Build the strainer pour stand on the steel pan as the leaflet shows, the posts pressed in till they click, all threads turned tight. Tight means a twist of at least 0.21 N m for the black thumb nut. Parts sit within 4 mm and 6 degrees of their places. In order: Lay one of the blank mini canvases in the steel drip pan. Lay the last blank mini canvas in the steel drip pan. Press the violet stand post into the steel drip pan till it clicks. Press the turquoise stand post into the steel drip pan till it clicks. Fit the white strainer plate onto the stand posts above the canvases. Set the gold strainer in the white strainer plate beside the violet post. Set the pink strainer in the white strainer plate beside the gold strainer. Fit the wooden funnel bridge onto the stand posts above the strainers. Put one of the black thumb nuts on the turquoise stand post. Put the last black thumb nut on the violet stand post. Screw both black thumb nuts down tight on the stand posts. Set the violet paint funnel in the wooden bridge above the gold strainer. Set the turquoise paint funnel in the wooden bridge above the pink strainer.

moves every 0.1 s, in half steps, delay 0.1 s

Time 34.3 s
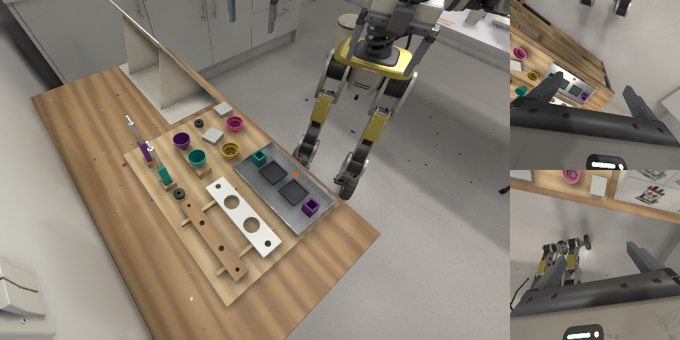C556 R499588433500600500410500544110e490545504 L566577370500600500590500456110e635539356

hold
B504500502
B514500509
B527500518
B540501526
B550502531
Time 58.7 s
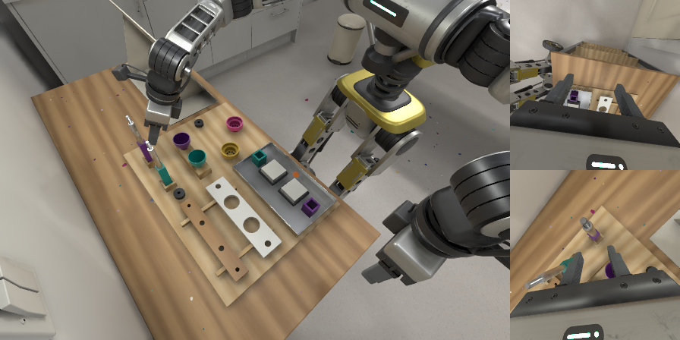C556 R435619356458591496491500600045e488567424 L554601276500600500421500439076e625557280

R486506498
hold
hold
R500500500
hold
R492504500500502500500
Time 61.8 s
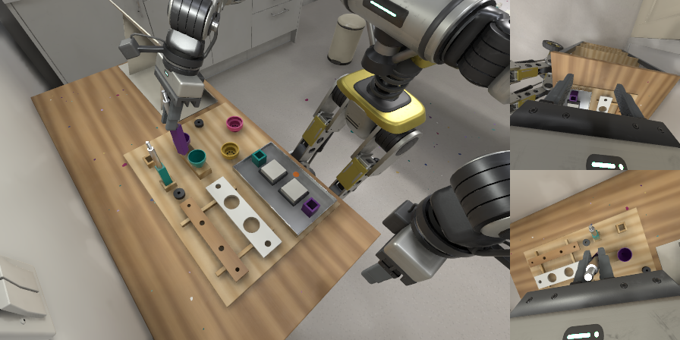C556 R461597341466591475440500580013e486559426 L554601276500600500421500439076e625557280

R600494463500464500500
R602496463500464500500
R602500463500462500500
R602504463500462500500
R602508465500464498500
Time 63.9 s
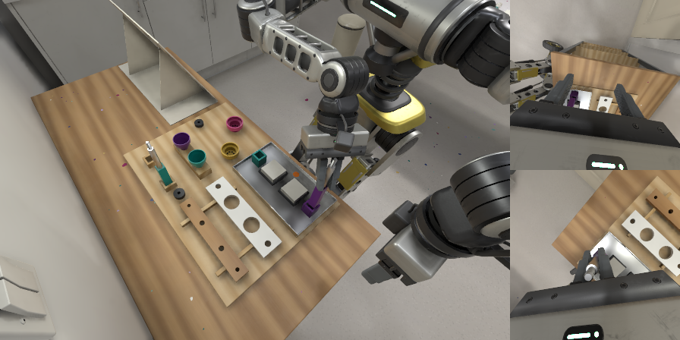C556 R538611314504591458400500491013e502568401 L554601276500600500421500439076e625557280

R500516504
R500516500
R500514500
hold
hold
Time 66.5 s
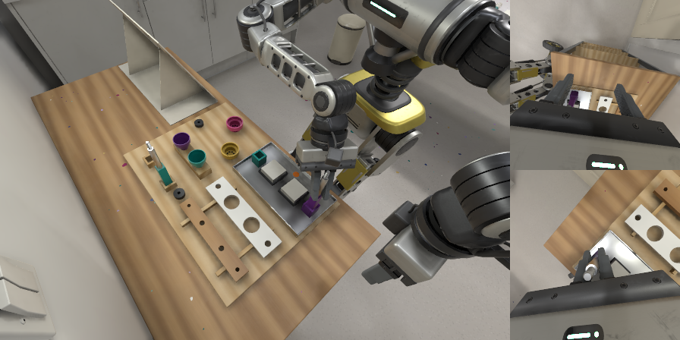C556 R538622314504589456400500490016e502574402 L554601275500600500421500439076e625557280

hold
hold
R498496510
R496488528
R492480542500504500500
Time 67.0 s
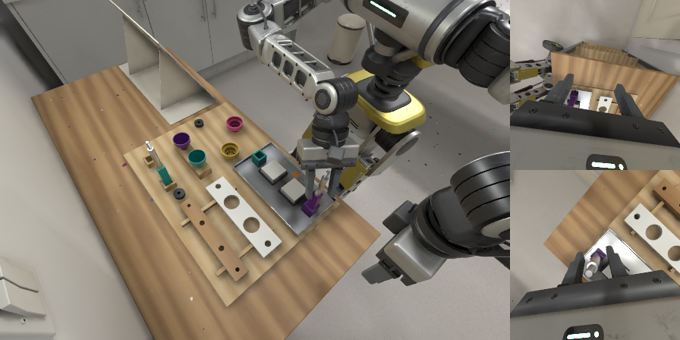C556 R538621316503590457400499490040e500573404 L554601276500600500421500439076e625557280

R484476552500506500500
R464478552502514500500
R436484546502524500500
R416488538500532500500
R404494531500534500500
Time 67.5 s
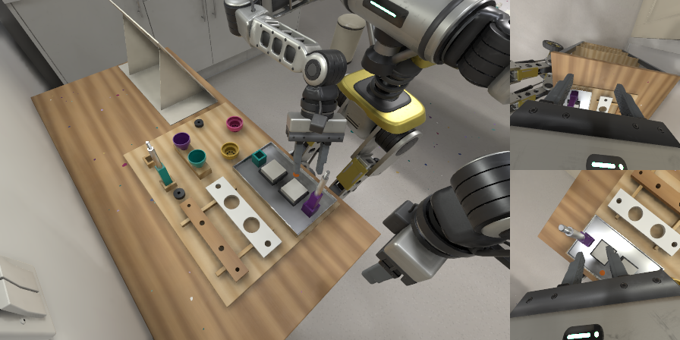C556 R527615329497590457400499505040e491570417 L554601276500600500421500439076e625557280

R400500525500534498500
R398502521500536498500
R396502519500536500505e488504534
R396502517500534502500
R396504515500534500500
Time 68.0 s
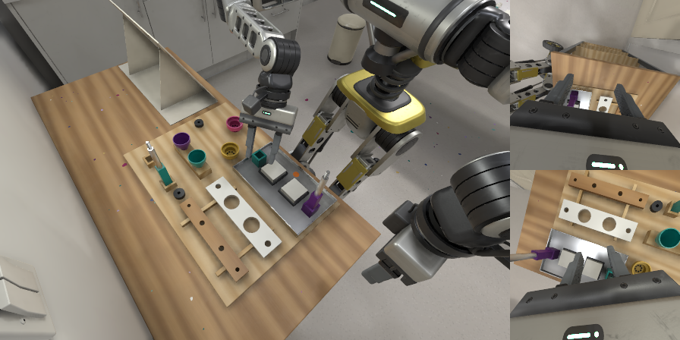C556 R499615336484590460407500538045e487570428 L554601276500600500421500439076e625557280

R396504513500534500500
R396504513500536500500
R398506513500536500500
R398506511500534500500
R398506509500534502500
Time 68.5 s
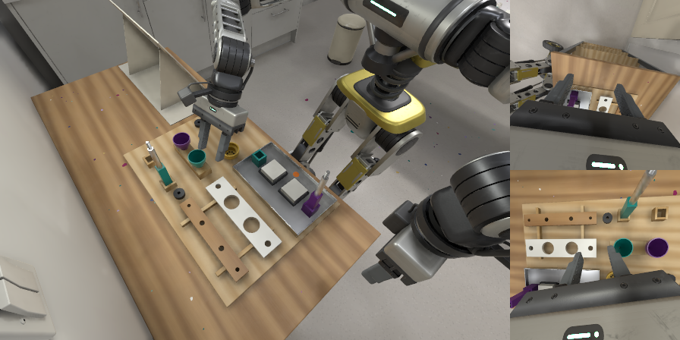C556 R470617340472591468425500567045e486569429 L554601276500600500421500439076e625557280

R408506508500532502500
R426508504500526500500
R448508498500516500500
R472508494
R488506492500502502500
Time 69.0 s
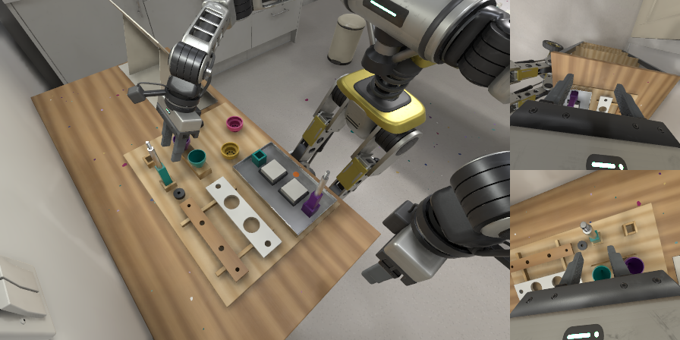C556 R449619341465591476443500582045e488568424 L554601276500600500421500439076e625557280

hold
hold
R500500500
hold
R492504494
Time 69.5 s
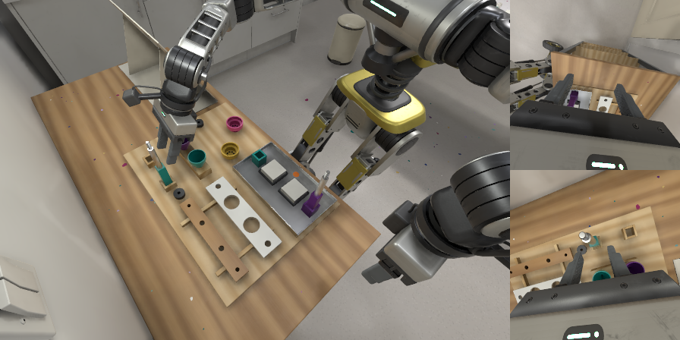C556 R448619340465590476443500582045e488568423 L554601276500600500421500439076e625557280

R482512486
R472520478500500498500
R468522474
R474516478
R486508488
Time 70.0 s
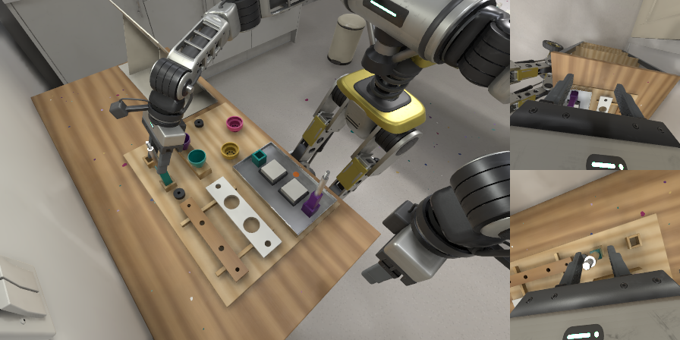C556 R442624335466591476443500582045e494569412 L554601276500600500421500439076e625557280

R494504496
hold
R500500500
R500498500500500500460
R500500500500500500460
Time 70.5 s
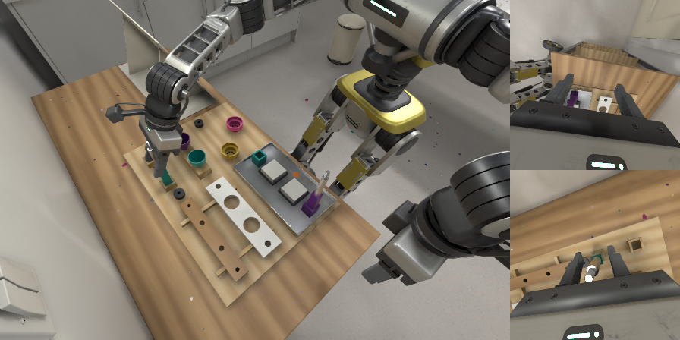C556 R441624334465591476443500582040e495569411 L554601276500600500421500439076e625557280

R500500500500500500460
hold
R500496500 L498500500
R500480500 L488506508
R502458500 L476512516
R512442504 L456528530
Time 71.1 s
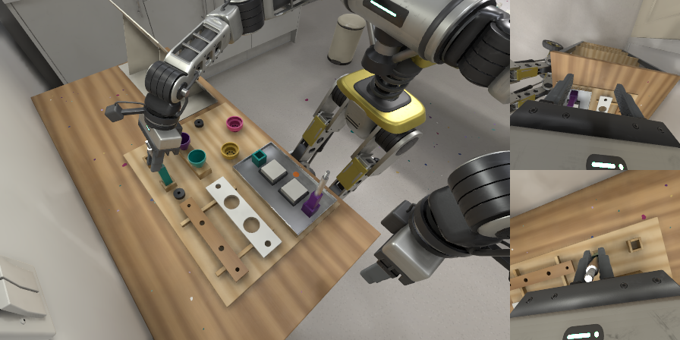C556 R441621334466591476443500582013e494567411 L552602277500600500421500439076e623557279

R528432508 L436544542
R556436514 L426554548
R580448522500498500500e472488554 L422554550500498500500e418508500
R594464528e478500552 L422554552
R600480533e482498546 L420552552
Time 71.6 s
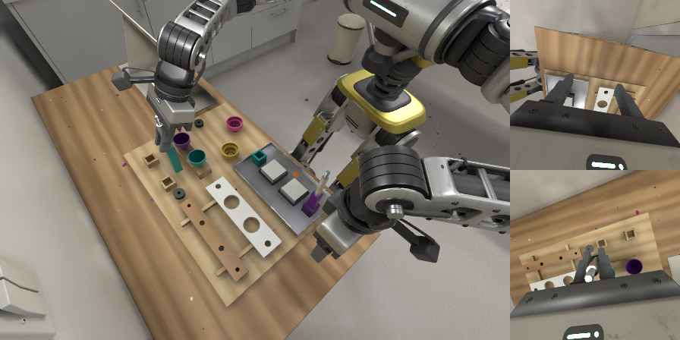C556 R455605338465590475442500582013e487562424 L533615289500600500422501438076e602559278

R604492533e488504534 L420552552500498500500
R604502535e492510528 L420550552
R602508535e494504522 L418548554500498502500
R602518535502498498500e498512510 L420550554500498502500
R598522533 L420548552500498502500
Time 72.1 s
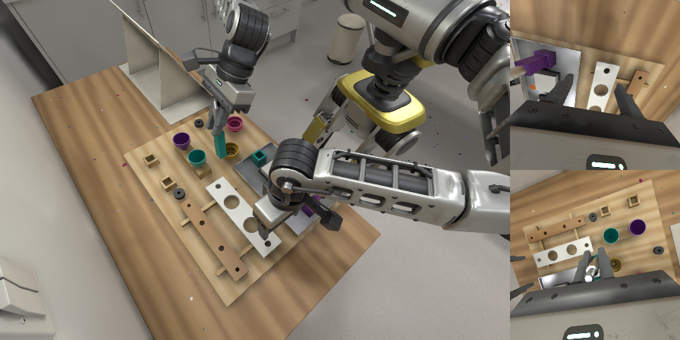C556 R483605348465590475442500581013e485564431 L511629304501600501423501437076e577566285

R594526530 L424546550
R574528524 L440540540498498500500
R548524516 L458532526
R524514508 L478524512500500502500
L494520504
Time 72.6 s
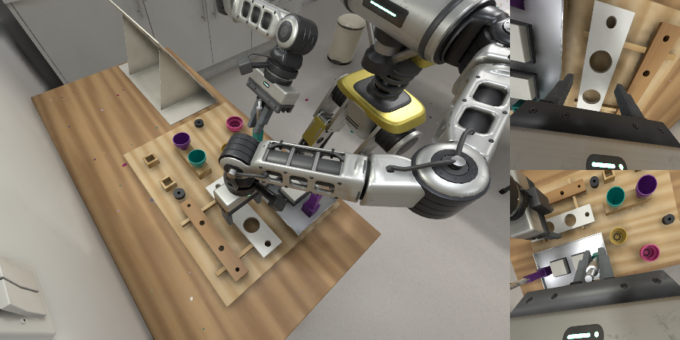C556 R503611354466591476442500581013e486568430 L494640314501600500423500436076e562572295

L500510500
hold
L500500500
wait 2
R500506498498500500500
R500512496
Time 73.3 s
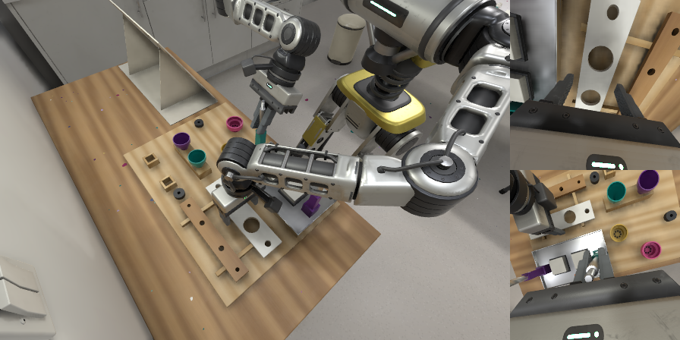C556 R503611354466591475442500581013e486568430 L494642314500600500423500436076e562573296

R500516498
R500518498
R500514500
R500506500
hold
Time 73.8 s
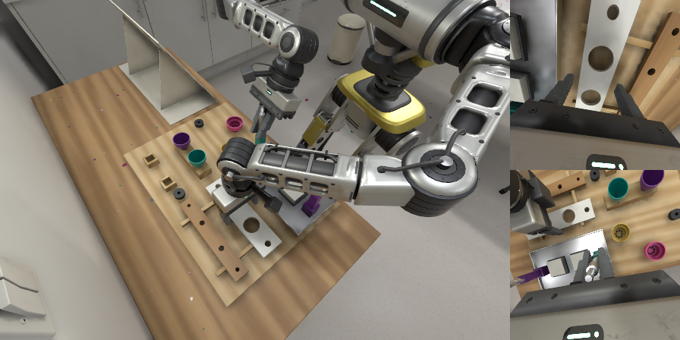C556 R503615354466591475442500581013e486570430 L494642314500600500423500436076e562573296

R500500500
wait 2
R500518500
R500536500
R500540498
R500538500
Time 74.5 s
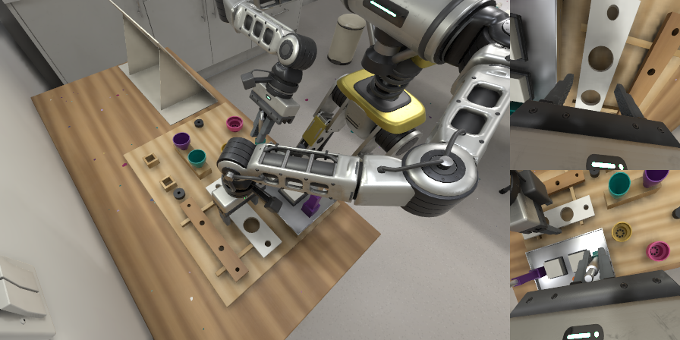C556 R503621354466591475442500581013e486573430 L494642314500600500423500436076e562573296

R500534500
R500546500
R500548500
hold
hold
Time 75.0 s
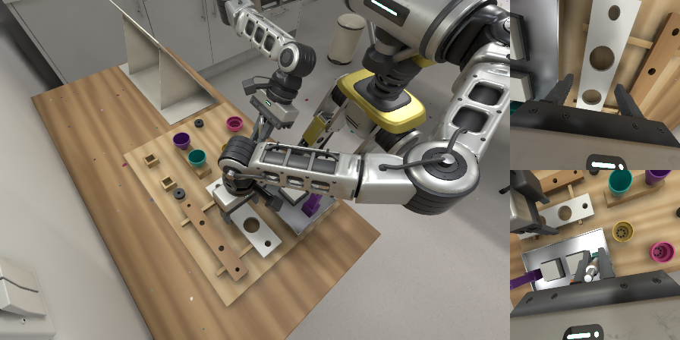C556 R503622354464590474442500581013e487573430 L494642315500600500423500436076e562573296

R500532500
R500520500
R500506500
R500496500
R500494500
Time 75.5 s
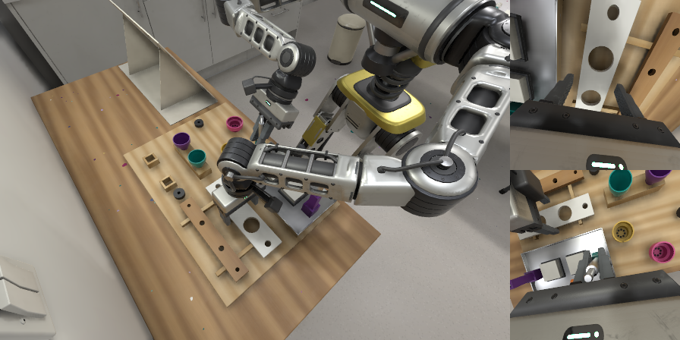C556 R503622354465590474442500581013e486573430 L494642314500600500423500436076e562573296

hold
hold
hold
R500494500502500498527
hold
hold
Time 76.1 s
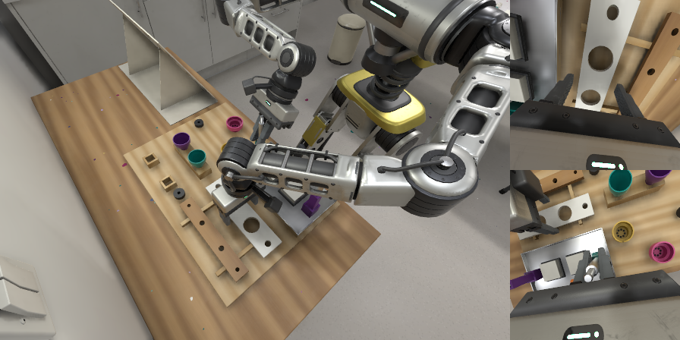C556 R503622354464590474442500581034e486572430 L494642314500600500423500436076e562573296

hold
R504500502500500498500 L500504500
R518492512 L500516498
R530484522500502498500 L502526496
R532482530502510496500 L502520498
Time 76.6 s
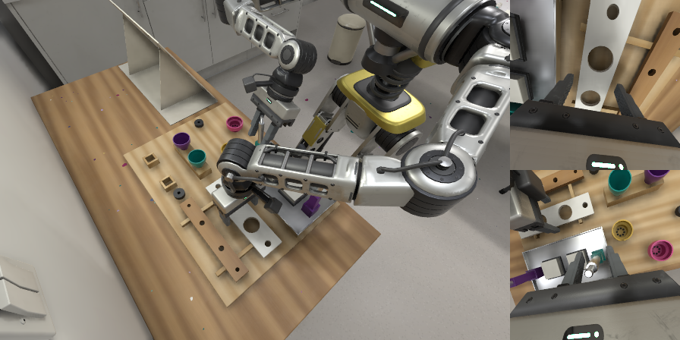C556 R505620356466590475442501581040e486572431 L494644314500600500423500436076e562574296

R528486536504520494500 L502510498500500500471
R512494542506528492500 L500504500
R494500544506532490500
R478502540504534490500e492486524
R470500534504536488500 L500498500
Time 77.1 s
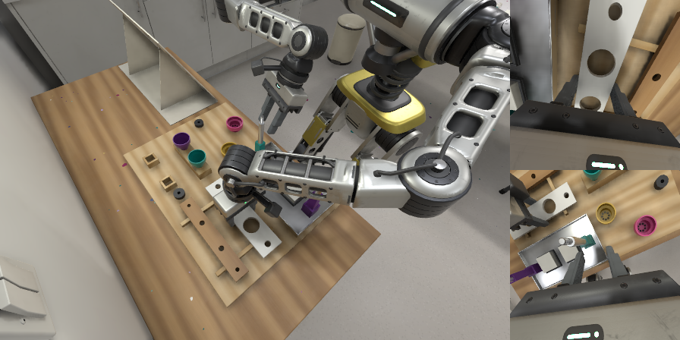C556 R508618366468594486462501593040e485571434 L494646314500600500423500436057e562575296

R464498526504536488500 L502484502
R462498522504536488530e494492524 L506462504
R460498520502534488500e494490526 L518438512
R460496516500534488500e496494522 L530424522
R460496512500536488500 L534416524e520456478
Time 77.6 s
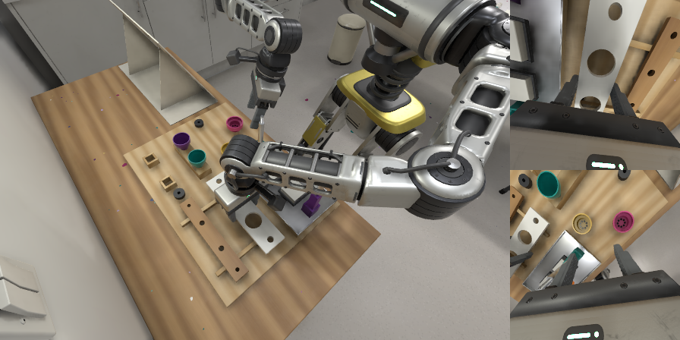C556 R498617373476597498496501600070e483569441 L497637316500600500423500436057e565569292

R460496508500536488500 L534414524500498498500e518454482
R460496508498534488500 L532412522e516460486
R458496506498534490500 L528412520e514460488
R458496504496534490500 L524410518
R458498502496534490500 L520416514
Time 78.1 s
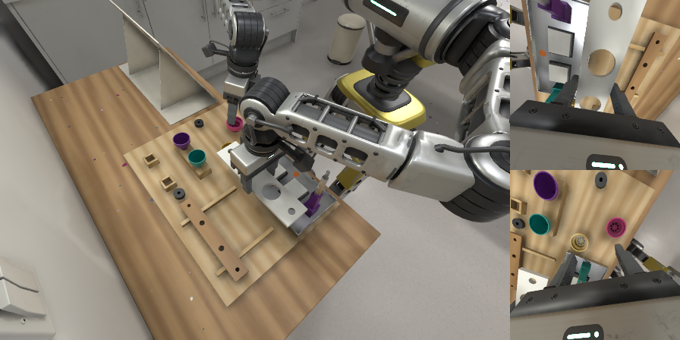C556 R486616375488599504530500596070e483570445 L506613322500600500424500435057e570557289

R458500500496536490500 L512436510
R460506498494536490500 L508460506
R466516496494534490500 L502482502
R474524498494530492500 L500494500
R486524498496518496500
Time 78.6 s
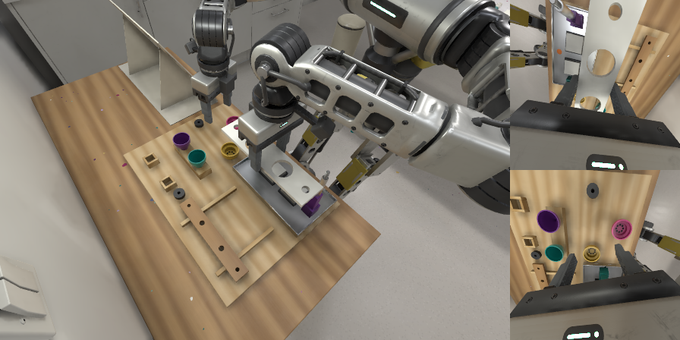C556 R476618375499600501560500580070e483572446 L508600324500600500424500435057e570553289

R496520498 L500500500
hold
R500504500
hold
hold
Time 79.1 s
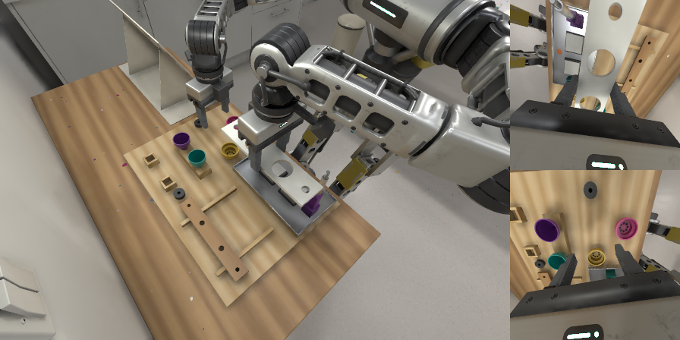C556 R475622375500600500564500577070e484573446 L508600324500600500424500435057e570553289

L518500516
L536500532
L550498546
L558500554500502500500e514494492
L546512542
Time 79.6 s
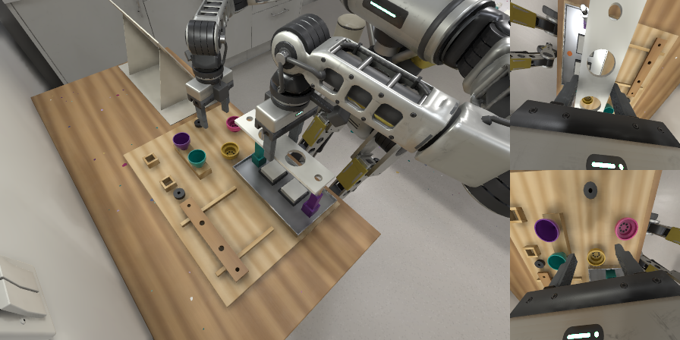C556 R475622375500600500563500577070e484573446 L518600333500600500424499435057e573553287

L528522526
L512530512
L502530502
L500518500
L500506500
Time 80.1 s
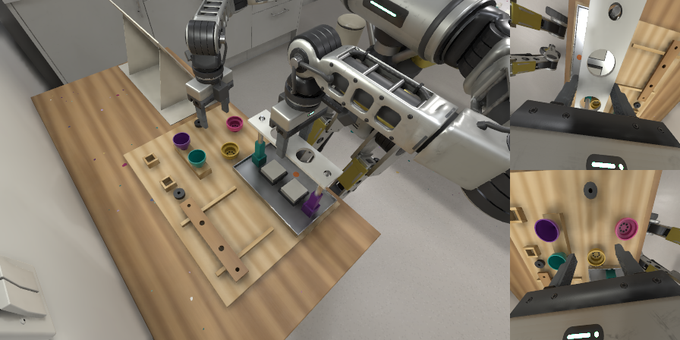C556 R475622375500600500563500577070e484573446 L522607337500600500423500436057e573556287

hold
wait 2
L500502500
L500510500
L500514500
L500510500
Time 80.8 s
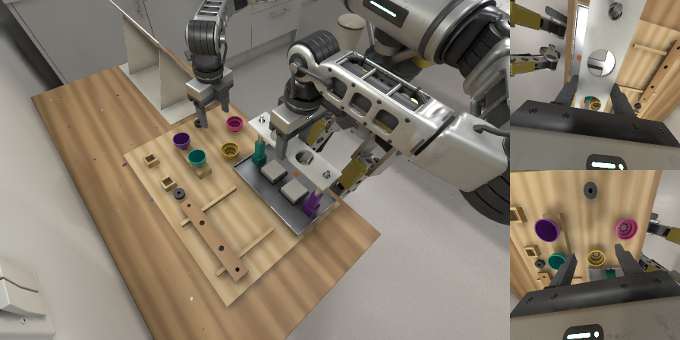C556 R475622375500600500563500577070e484573446 L522609337500600500423500436057e573557286

L500506500
hold
hold
hold
R508506490500502500500 L500516500
R516516480500504500500 L500536500
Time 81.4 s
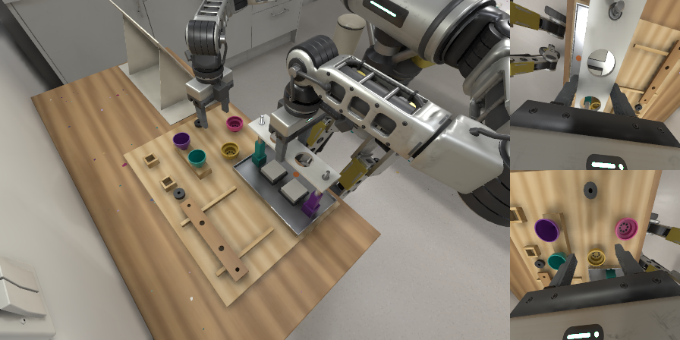C556 R475622374500600500564500577070e484573445 L522610337500600500423500436057e574558286

R530540464500514500500 L500552498
R538560454500524500500 L500556500500500502500
R536564458500524500500 L498550500
R528556468500516500500 L500538500
R514540482498508500500 L500520500
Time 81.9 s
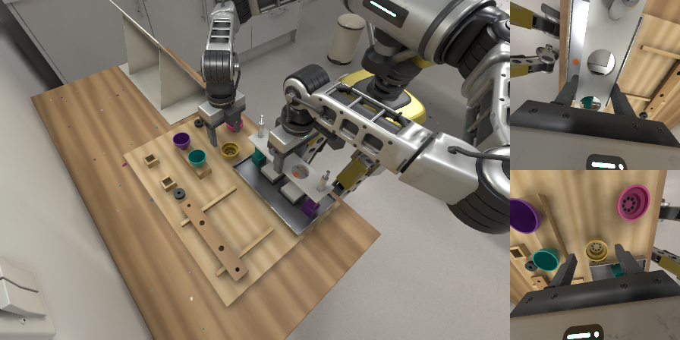C556 R483635364500600500575500566070e487581436 L522623337499600500423500436057e574565287

R504524496 L500506500500500500515
R500512500 L500502500
R500504500
hold
L500496500
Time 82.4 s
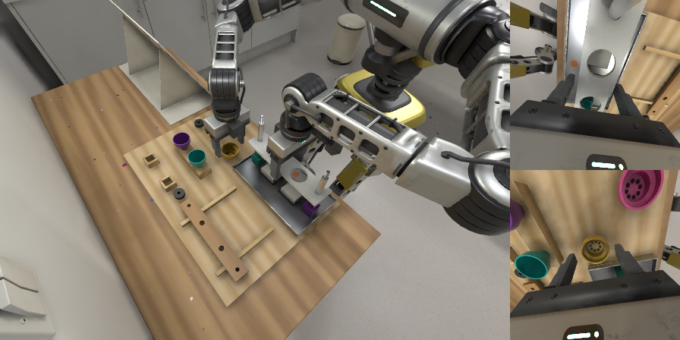C556 R485640363500600499576501564070e488582435 L522625337499600500423499436072e574565287

L500478500
L504458496e504474496
L516448476e522466488
L528444452
L540448432
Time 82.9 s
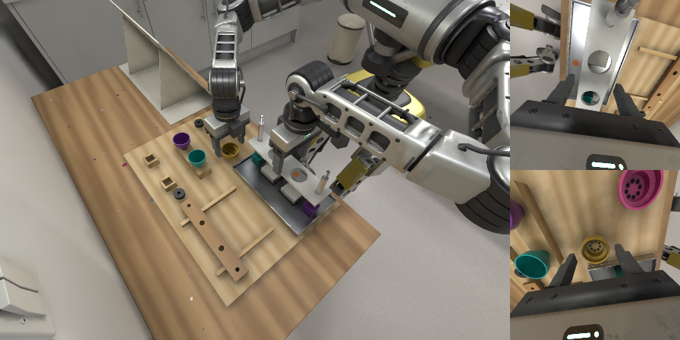C556 R484640363500600499576501564070e488582435 L524616333499600500423499436072e580559284

L550456420
L552464412
L552470408
L550474406
L550478406
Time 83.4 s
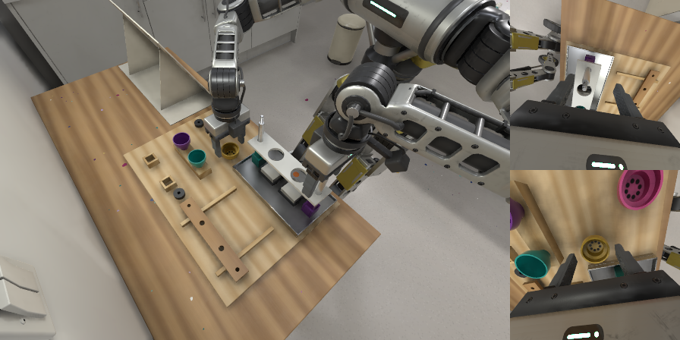C556 R485640363500600499576501565070e488582435 L538605310499600500423499436072e605557278

L548480406
L547482404
L545486404
L540492410
L528500434
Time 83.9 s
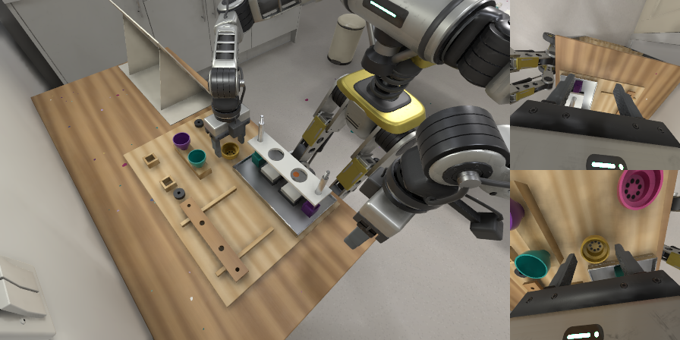C556 R485640363500600499576501565070e488582435 L551600283499600500423500436072e624557280

L514506460
L504506482
hold
L500500500
hold
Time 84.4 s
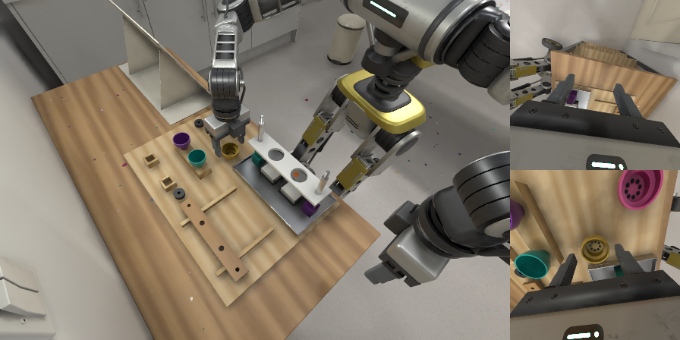C556 R485640363500600499576501565070e488582435 L554601276499600500423500436072e625557280

R500502500
R500514502502500500500
R500524502
R500520500
R500510500
hold
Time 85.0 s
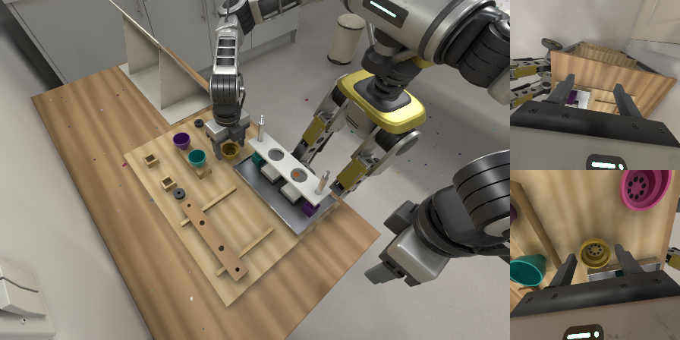C556 R485644363500600500576500565070e488584435 L554601276499600500423499436072e625557280

hold
R500500502500500500481
hold
R500500500
hold
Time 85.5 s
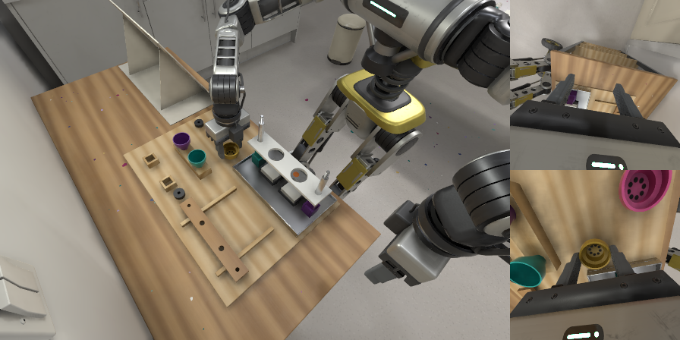C556 R485644363500600500576500564053e488584435 L554601276499600500423499436072e625557280

R500496498
R498480498
R498458494
R496436476
R498422456500498500500
R508422442502492500500
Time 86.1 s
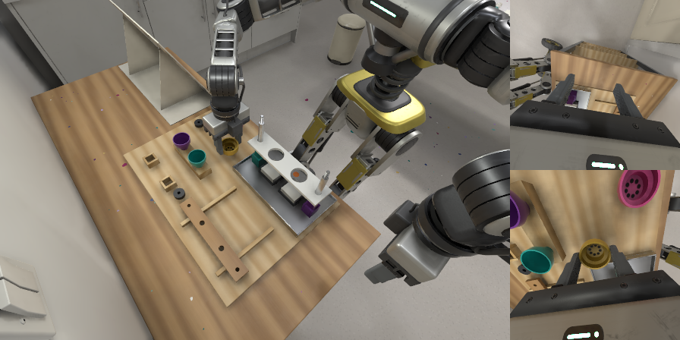C556 R484633360500600500576500565053e487577430 L554601276499600500423499436072e625557280

R524430434502484500500
R544442430500478500500
R560454434498474500500
R572466440500476500500
R582476448500478500500
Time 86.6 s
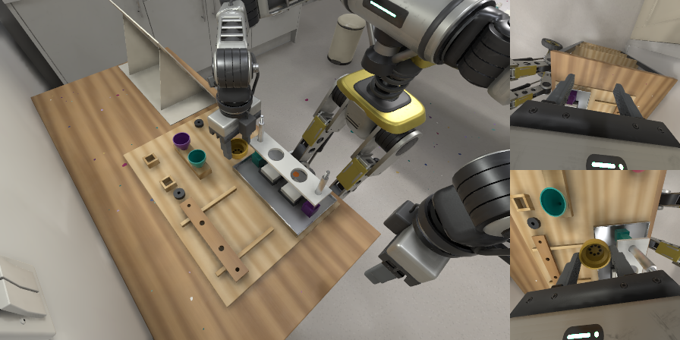C556 R495616342500600500563500578053e494569411 L554601276499600500423499436072e625557280

R590486454
R592492462
R594498468
R588502476
R568508484e528514474
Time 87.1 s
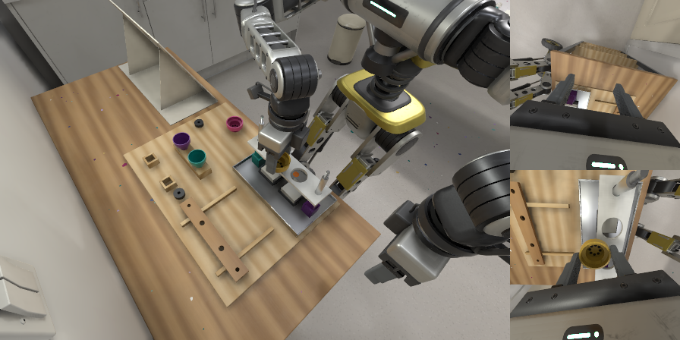C556 R520613331500600501557500582053e504568399 L554601276499600500423499436072e625557280

R544510490
R522506496
R506502500
hold
hold
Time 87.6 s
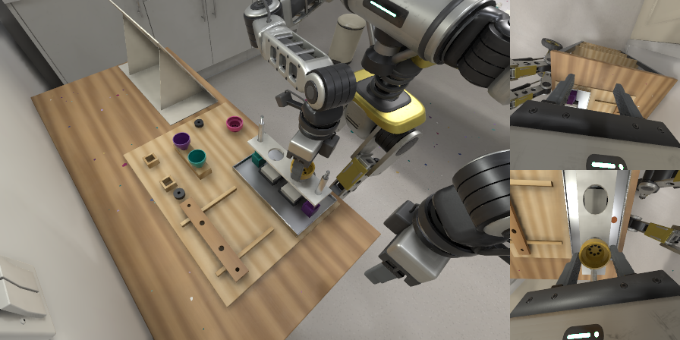C556 R529615329500600500557500582053e506570397 L554601276499600500423499436072e625557280

hold
R498512500
R496524500
R496530500
R498528500
R500518502500498500500
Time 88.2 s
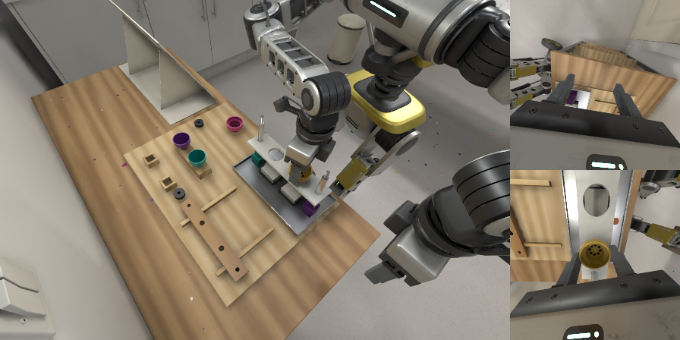C556 R528620329500600500557500582053e506572397 L554601276499600500423499436072e625557280

R500508500
R500506500500500498497
hold
hold
hold
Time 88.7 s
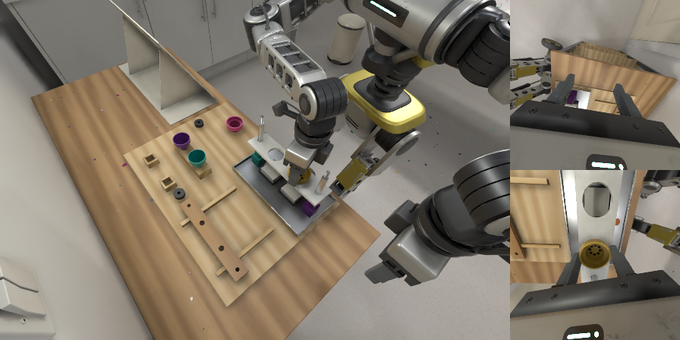C556 R528621329500600500557500582053e506573398 L554601276499600500423499436072e625557280

hold
R500506500500500500511
hold
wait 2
R502490502
R502474502
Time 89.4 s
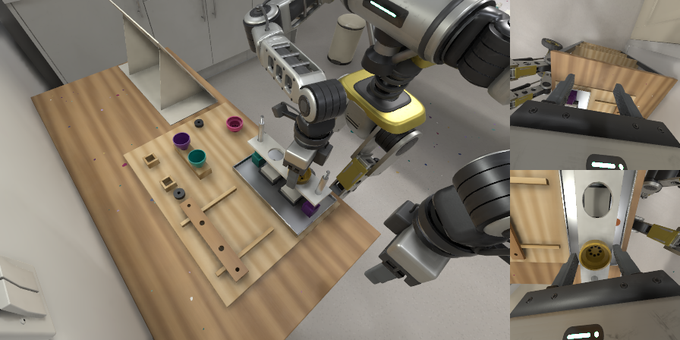C556 R528622329500600500557500582064e506573398 L554601276499600500423499436072e625557280

R502464516
R504466542500502500500e470480526
R502474570500506500500e454480546
R493484594502510500500
R483496606502510500500
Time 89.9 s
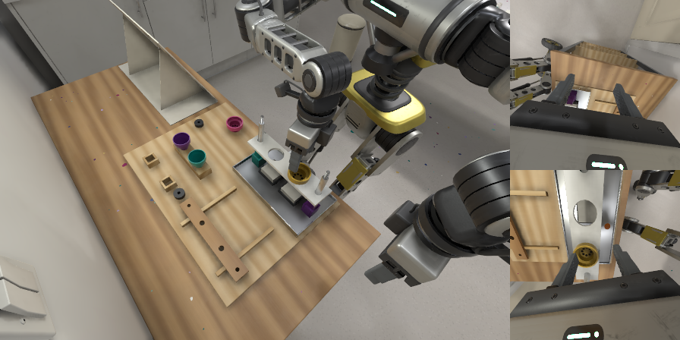C556 R529614341500600500559500581064e497569408 L554601276499600500423499436072e625557280

R473506606500510500500e446498592
R461516602502510500506e451488596
R451524596502510498500
R442532588502510498500
R434538582502510500500
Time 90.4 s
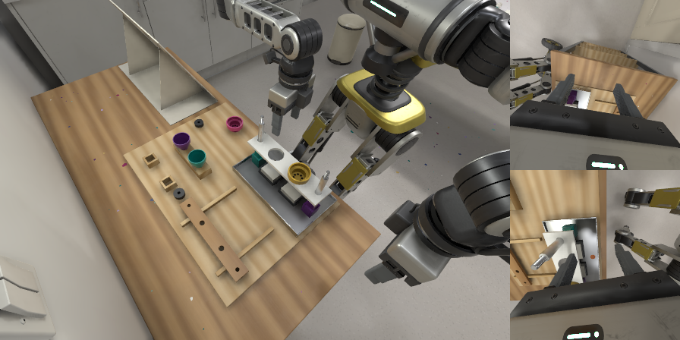C556 R518617368500600500567500575070e485570435 L554601276499600500423499436072e625557280

R428542572500510500500
R424544564500510500500
R420548556502510500500
R416552546502510500500
R426550534500508500500
